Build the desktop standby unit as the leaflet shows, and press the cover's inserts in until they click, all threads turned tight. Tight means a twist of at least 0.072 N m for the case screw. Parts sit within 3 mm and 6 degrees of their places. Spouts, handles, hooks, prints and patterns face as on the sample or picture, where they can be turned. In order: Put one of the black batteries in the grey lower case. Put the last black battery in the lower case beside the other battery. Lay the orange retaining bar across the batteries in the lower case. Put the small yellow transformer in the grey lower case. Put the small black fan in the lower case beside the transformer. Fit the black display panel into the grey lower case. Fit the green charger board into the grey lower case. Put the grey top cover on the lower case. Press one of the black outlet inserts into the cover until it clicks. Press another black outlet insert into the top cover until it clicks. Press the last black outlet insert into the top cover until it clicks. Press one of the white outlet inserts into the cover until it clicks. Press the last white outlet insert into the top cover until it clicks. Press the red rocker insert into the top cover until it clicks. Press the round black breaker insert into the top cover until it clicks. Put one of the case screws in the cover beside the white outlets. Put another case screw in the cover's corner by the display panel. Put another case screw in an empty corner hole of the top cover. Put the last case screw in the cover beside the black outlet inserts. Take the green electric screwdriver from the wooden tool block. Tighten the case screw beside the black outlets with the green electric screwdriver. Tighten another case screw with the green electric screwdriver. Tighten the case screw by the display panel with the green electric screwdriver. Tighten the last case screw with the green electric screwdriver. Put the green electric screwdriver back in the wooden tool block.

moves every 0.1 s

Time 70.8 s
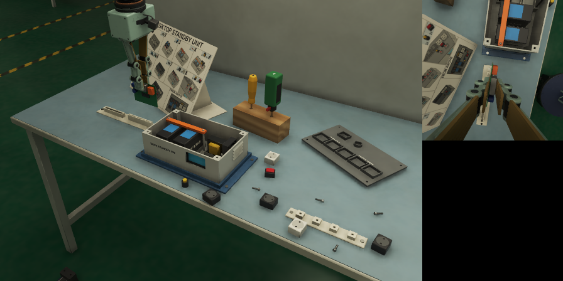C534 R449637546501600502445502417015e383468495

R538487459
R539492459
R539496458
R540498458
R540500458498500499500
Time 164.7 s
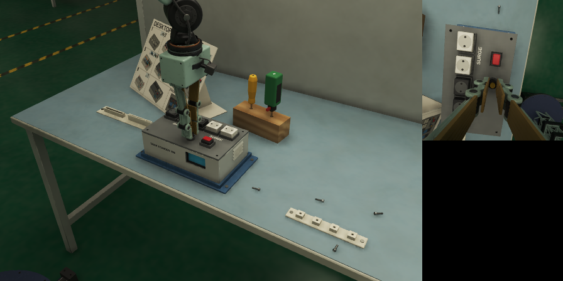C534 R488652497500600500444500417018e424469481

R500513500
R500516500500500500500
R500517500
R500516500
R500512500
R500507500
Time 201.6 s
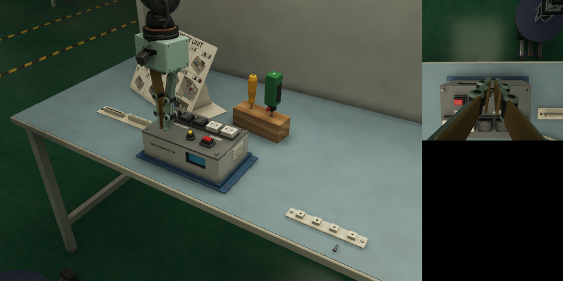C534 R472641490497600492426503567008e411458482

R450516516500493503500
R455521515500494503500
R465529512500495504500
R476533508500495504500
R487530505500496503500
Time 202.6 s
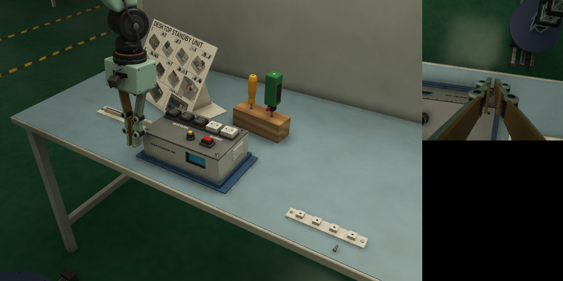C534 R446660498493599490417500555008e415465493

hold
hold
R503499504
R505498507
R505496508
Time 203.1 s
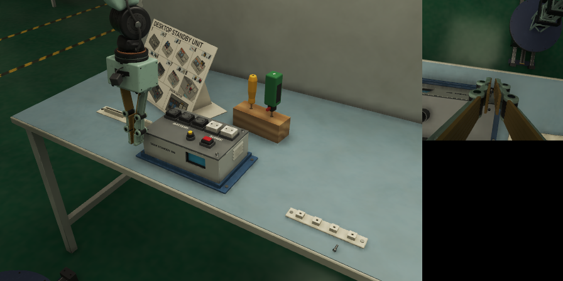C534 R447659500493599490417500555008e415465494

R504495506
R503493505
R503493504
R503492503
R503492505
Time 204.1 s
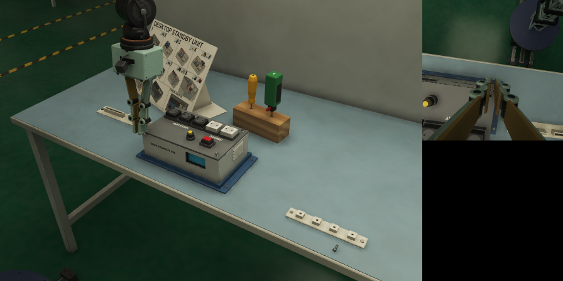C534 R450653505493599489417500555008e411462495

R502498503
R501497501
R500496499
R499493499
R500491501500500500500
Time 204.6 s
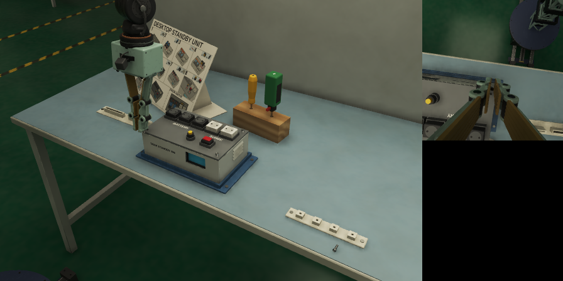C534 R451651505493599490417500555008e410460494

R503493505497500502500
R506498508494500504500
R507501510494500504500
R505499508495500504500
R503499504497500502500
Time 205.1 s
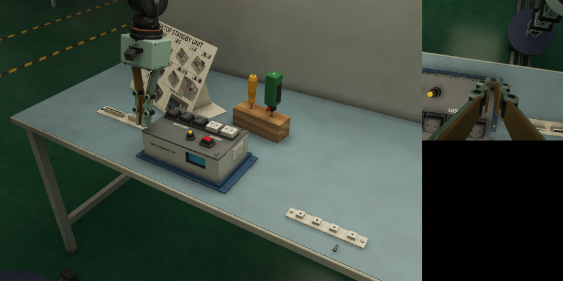C534 R453649509488598482417500555008e411463500

hold
hold
hold
hold
R500501501501500501500
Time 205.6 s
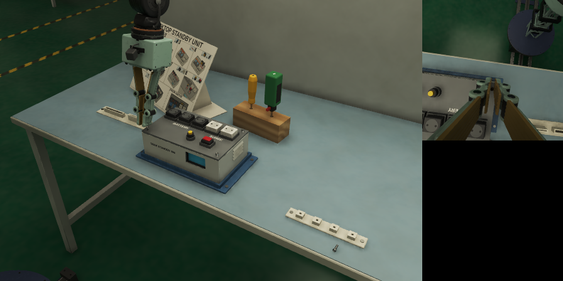C534 R453649509488597482417500555008e411464500

R500502501502500501500
R500503501
R500502500
R500503500
R500504500
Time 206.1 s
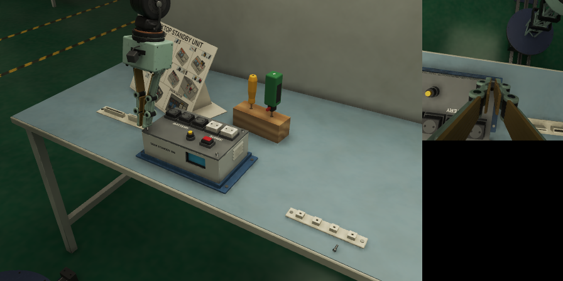C534 R453651509487598483417498555008e412465500

R500505500
R500505499
R500505499
R500504500
R500503500
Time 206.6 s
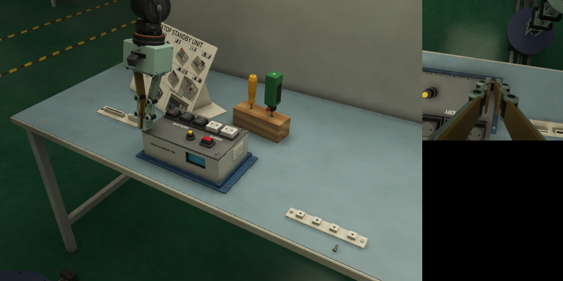C534 R453653509487598483417498555008e414466500

hold
hold
hold
R500500500500500500506
hold
hold
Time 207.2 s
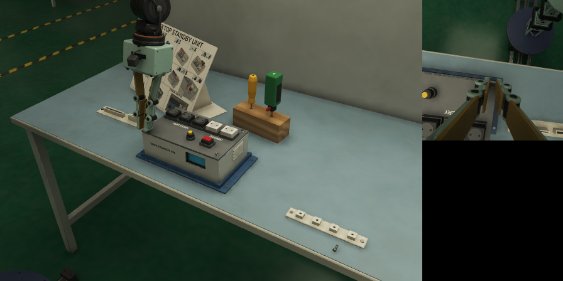C534 R453653509487598483417498555014e414466501

hold
R501497499
R501491499
R507488494500501500504
R518487485501501500500
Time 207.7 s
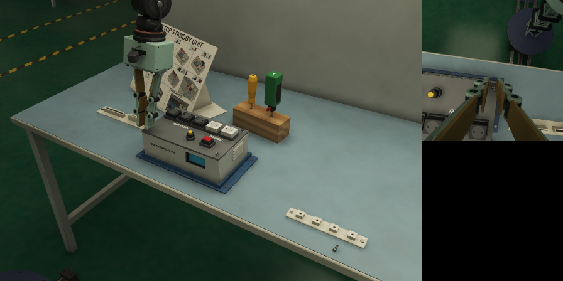C534 R455650507487598483417499556018e413465499

R530490475
R538493468502500499500
R543497465502501498500
R544498463501501498500
R544499464500501497500
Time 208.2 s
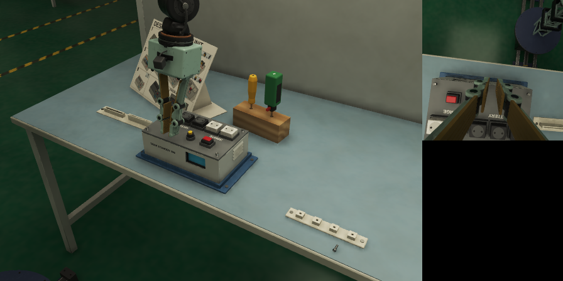C534 R476647490487598487418497557018e420467485

R544500464500500497500
R544501463501500497500
R545501463501500497500
R544502463500501497500
R545502464500501496500
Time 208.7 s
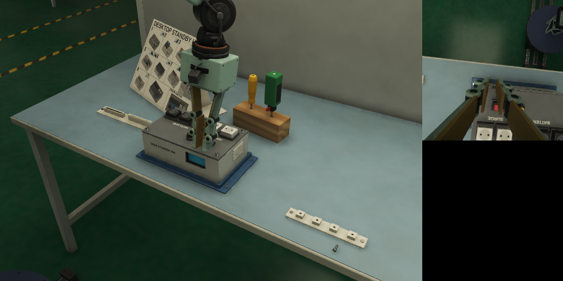C534 R500647471489599490419497558018e430474471

R544503463501500496500
R544503463501500496500
R544503463
R545504464500501497500
R545506464501501497500
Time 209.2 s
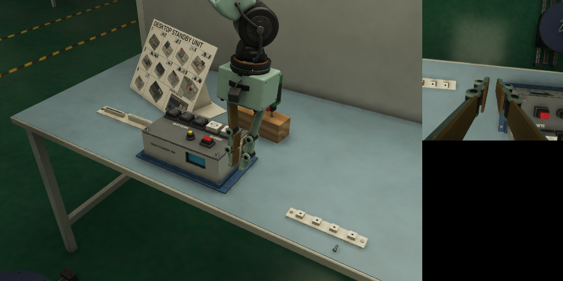C534 R523648452492599493419497559018e440485457

R545507464501501496500
R544508464501500496500
R544508464501500496500
R544510464501501496500
R544512464
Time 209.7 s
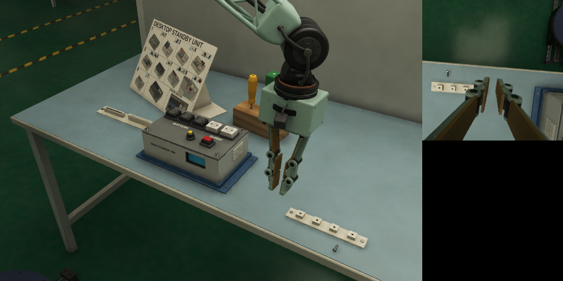C534 R546652433494600496420497560018e451502444

R544515465500500496500
R544518465501501496500
R542521466501501496500
R540526468501501496500
R534531474501500496500
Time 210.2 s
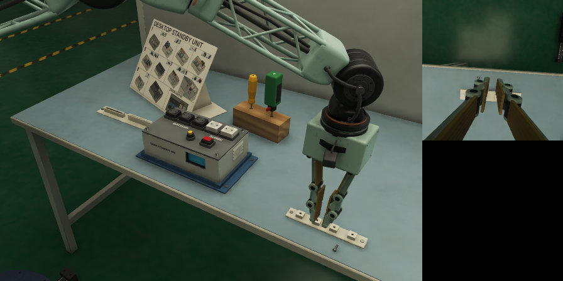C534 R568662415496600499421497561018e462529432

R526535480500500496500
R518532488500500496500
R511525495
R505515499
R501507501
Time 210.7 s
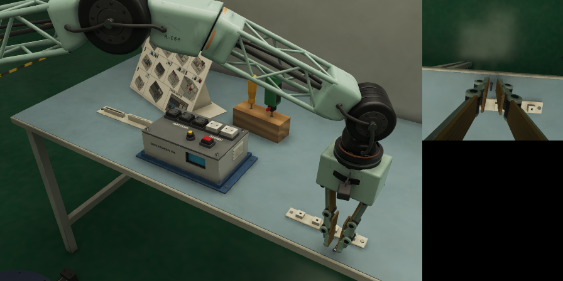C534 R574675410499600500421499561018e467547428

hold
hold
R500500501500501499500
hold
hold
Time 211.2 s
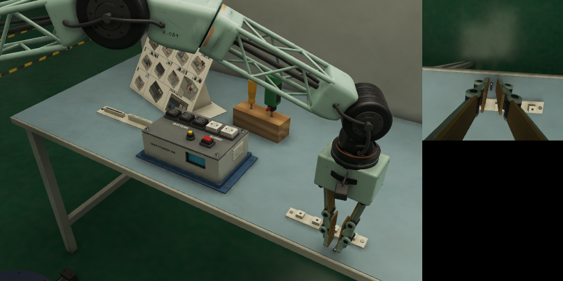C534 R574674410500600500421500561018e466545428

R500506498500497500500
R499510495500495500500
R499514495500496500500
R499512498500498500500
R500510500
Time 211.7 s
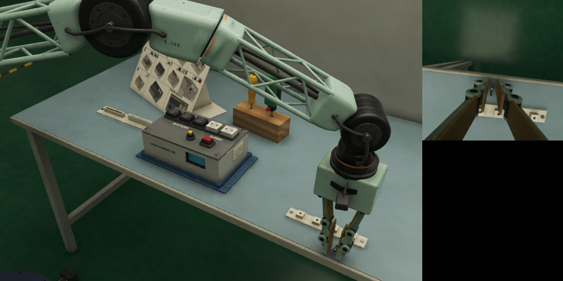C534 R574680409500600500418500557018e467548427

R500507500
hold
R500502500500500500491
hold
hold
hold
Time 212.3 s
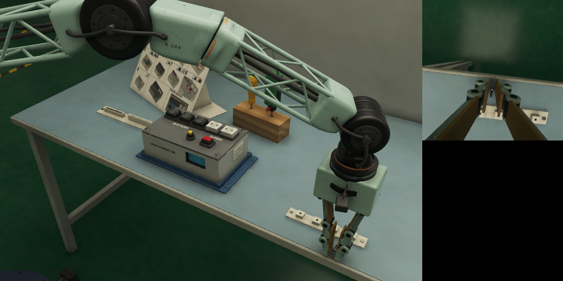C534 R574681409500600500418500557008e467549427

R499501500
R499501500500500500497
hold
hold
hold
hold
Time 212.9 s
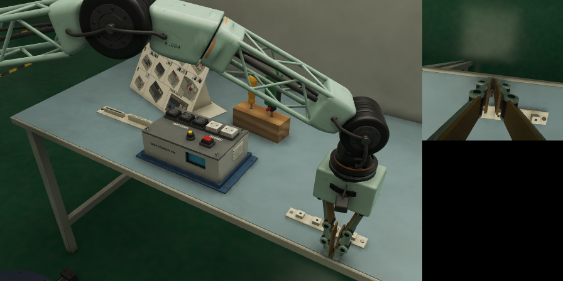C534 R574681409500600500418500557008e467549427

R500494500
R499487500500498500500
R498478502500491500500
R497474505501484501500
R494473509501481501500
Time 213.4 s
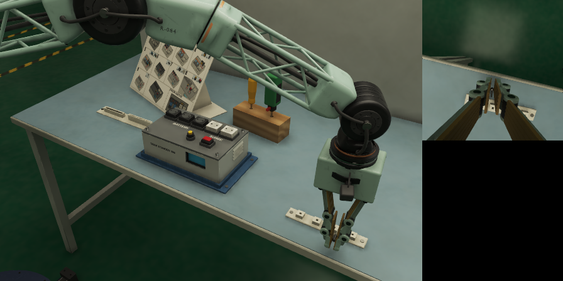C534 R573672410500600500410500543008e466543428

R491474511500480501500
R488476514500480501500
R488479516500481501500
R486482518501481501500
R485483520501480501500
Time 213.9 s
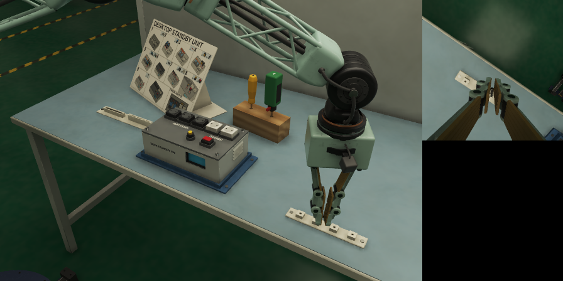C534 R566661418500600501400500508008e461526432

R484485520501480501500
R483487521501481502500
R483488521501481502500
R484489522501480501500
R483489522501480501500
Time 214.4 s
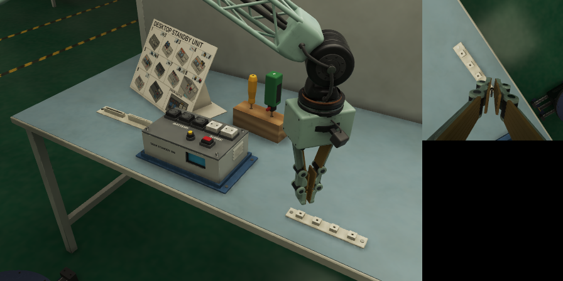C534 R557654429500600501404500472008e456513438

R482490522501481501500
R482493522501481502500
R482492522501480502500
R482492522501480501500
R482492523501480501500
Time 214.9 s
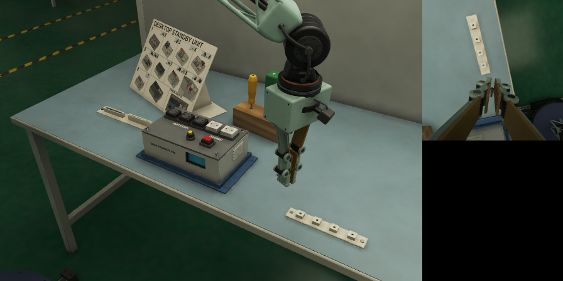C534 R548650441499600502420500440008e451502445

R482493523501481501500
R483495523501481501500
R482495523501481501500
R482494523501480501500
R482495523501480502500
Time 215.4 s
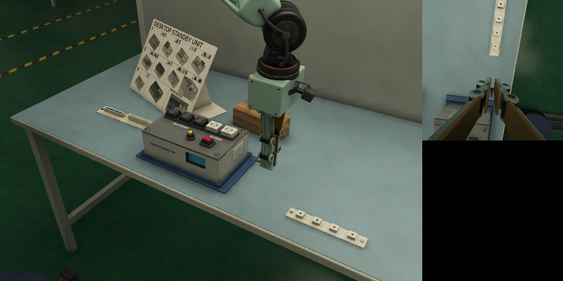C534 R538647453498600502447500415008e446493452

R482495523502481501500
R483496524502481501500
R481495523502480501500
R482497523501480501500
R482496523501481501500
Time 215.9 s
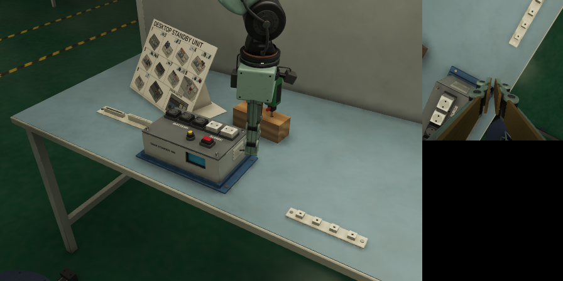C534 R529645465497600502481502402008e441486459

R482496524501481501500
R482497523502480501500
R481497523502480501500
R483497521502482501500
R490499513501489501500
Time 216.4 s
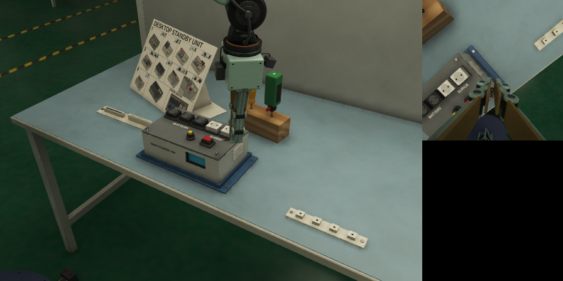C534 R519643477496600503515504401008e436480465

R496500505
hold
hold
R493498509501492500500
R486497519502484500500
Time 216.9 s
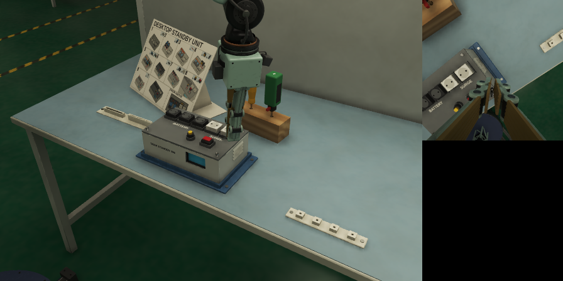C534 R517643480495600504524505403008e435480467

R481496525502480499500
R482498523501480500500
R482499523501480500500
R482498524502481500500
R481497523502481500500
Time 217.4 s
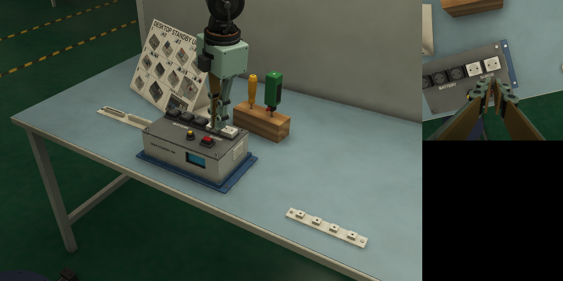C534 R507642492495600504557506418008e430474474

R481498523502481501500
R482500523502480501500
R482499523502480500500
R482498523502481500500
R482498524502481500500
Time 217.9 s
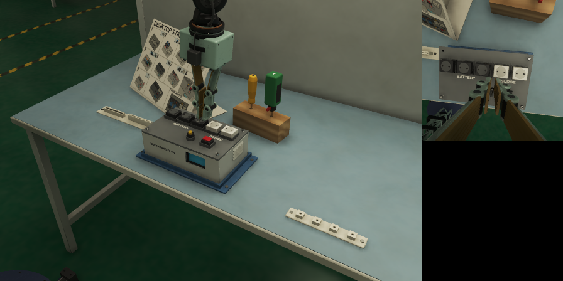C534 R497641504494600504582507444008e425471481

R482500524502480500500
R482499523502480500500
R481499523502481501500
R482499523502481501500
R482499524503480500500
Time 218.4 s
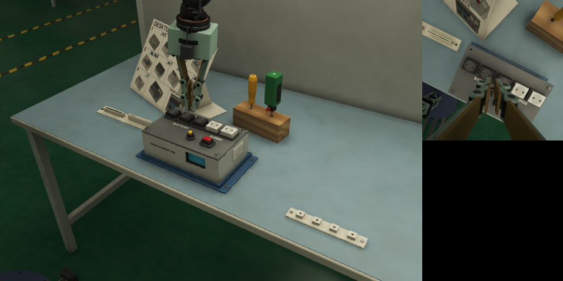C534 R489641515493600504596508473008e420468488

R482499523503480500500
R482499523502481500500
R482500524502481500500
R481500524502481500500
R482500522503481500500
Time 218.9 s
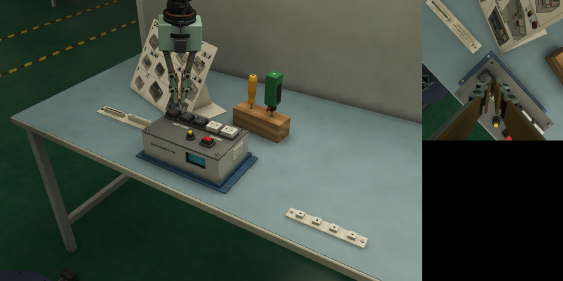C534 R479641528492600505599507509008e415466496

R482500523503480500500
R482501523503480500500
R482503523503481500500
R483506522503481500500
R484510521503481500500
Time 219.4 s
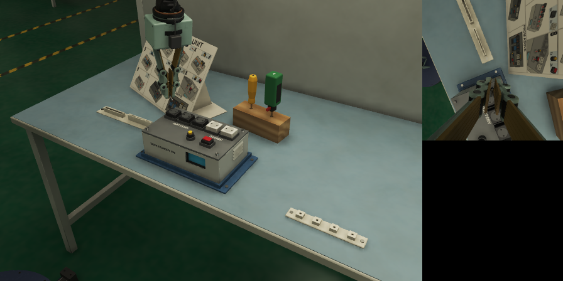C534 R469642541491599506588505548008e411465503

R484515520502480500500
R487520516502480499500
R490524513503481499500
R494526508503481500500
R496527505503482500500
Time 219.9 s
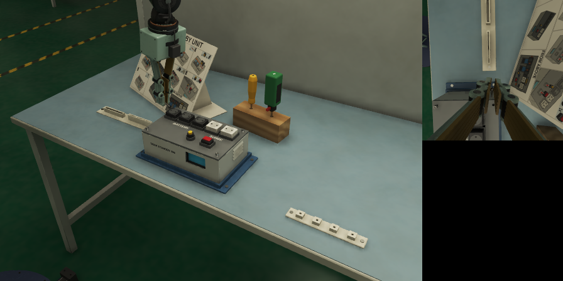C534 R463654548490599506565502576008e414471511

R498522503503486499500
R499514501502490499500
R500506500
hold
hold
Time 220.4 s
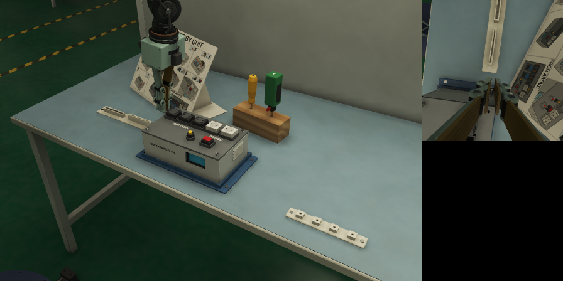C534 R463660548490599507556500583008e417475513

hold
R503499498
R506498495
R507496494
R505495496
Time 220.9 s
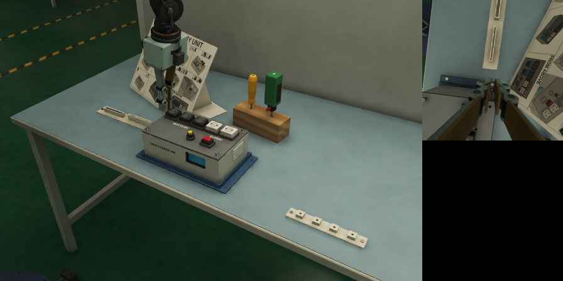C534 R465659547490599507556500583008e418475511

R504493497
R503493497
R503493497
R505493497
R506493496
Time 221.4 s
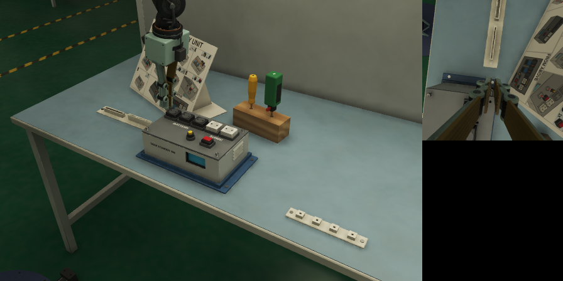C534 R466655545489599507556500583008e417473509

R507493495
R508496495
R507497496
R505499497
R503498498
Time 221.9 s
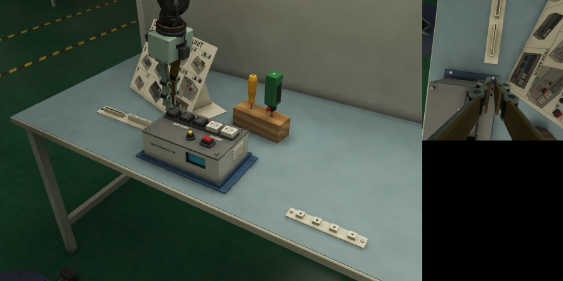C534 R469653543489599507556500583008e417472507

R501497499
R500496500
R500493501500499500500
R501491500
R505493497502500503500
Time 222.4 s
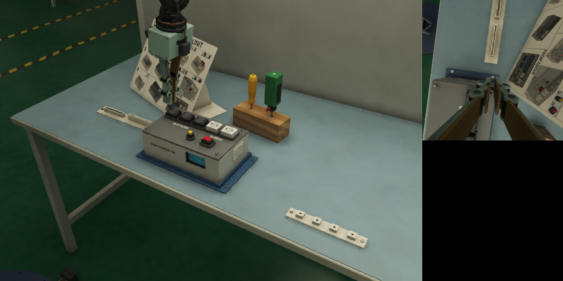C534 R470649543489599507555500583008e416471506

R508497494504500505500
R510501493504500506500
R508500495504500505500
R504500497
hold
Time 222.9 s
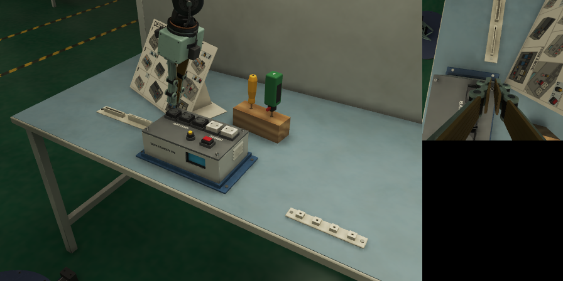C534 R473649541482597513555500583008e421474501

hold
hold
hold
R500501500
R500503500
R500503500500500501500
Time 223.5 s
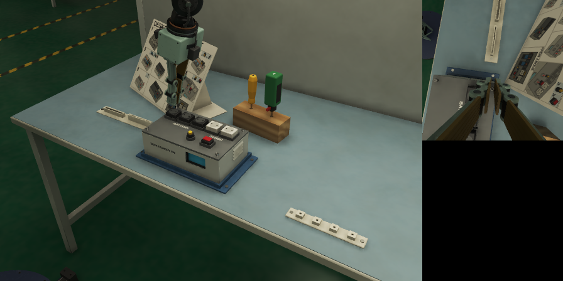C534 R473649541482598513555499583008e422474501

R500503500
R501503500
R500504500
R500505500
R500505500
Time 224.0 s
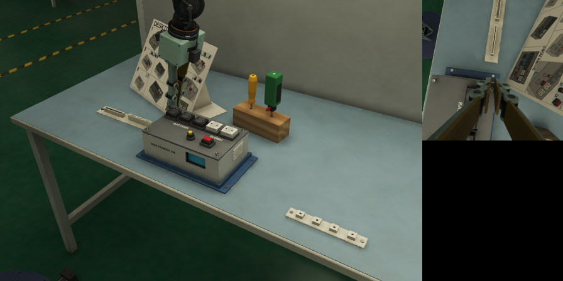C534 R473652541481597513555500583008e423476502

R500505500
R500504500
hold
R501501500
hold
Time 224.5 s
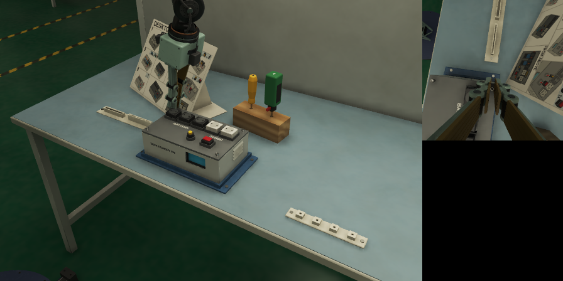C534 R473653541481597513555500583008e424477502

hold
R500500500500500499506
hold
R500500500500500500500
hold
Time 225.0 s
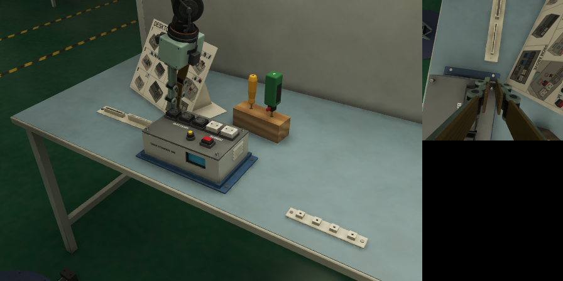C534 R473653541482597512555500583014e424477502

R500499500
R500493500
R501485500
R504472500499501499500
R509460500498501498540
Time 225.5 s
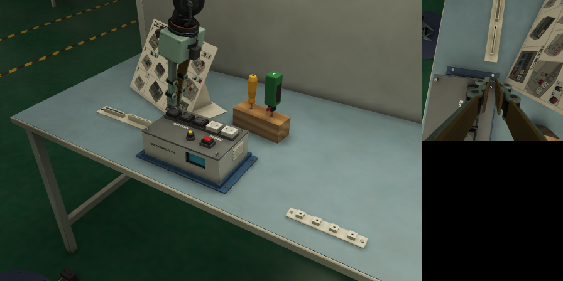C534 R474647541482598512556500583014e421473501

R519455500498502497540
R530457500498502497540
R540464500497502498533
R547469500497501498500
R552478500497501497500
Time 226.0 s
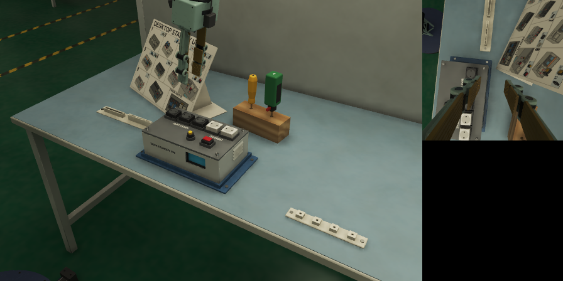C534 R490626541487599509558501581058e417468498

R555482499498502497500
R556487499498502496500
R558491499498502496500
R558493500498502495500
R558496500498502495500
